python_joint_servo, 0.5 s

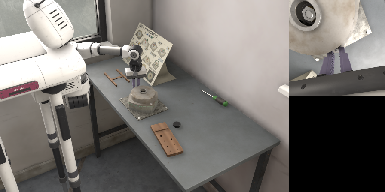R joints -78 99 81 123 78 93 63, 624 106 72, 0 1 -100, -95 32 0, 13. Torso joints 579. Base. Camera -118 -1211 1065, 42 70 -57, 85 -52 0
arm.servo_j([-1.354, 1.728, 1.414, 2.139, 1.356, 1.623, 1.098])
arm.gripper.move(0.013)
torso.move(0.579)
base.move(0.000, 0.000, 0.000)

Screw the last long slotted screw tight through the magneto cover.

arm.servo_j([-1.384, 1.819, 1.453, 2.160, 1.301, 1.531, 0.040])
torso.move(0.578)
